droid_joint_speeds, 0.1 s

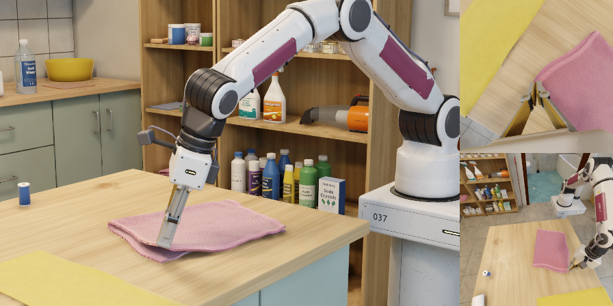R joints 11 48 70 -19 52 44, 677 -200 906, 13 -29 -95, -71 -69 11, 2. Camera 1535 660 1331, -75 -62 -22, -64 77 0

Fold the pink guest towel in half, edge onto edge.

[0.01, 0.05, -0.07, 0.02, 0.05, -0.05, 1.00]
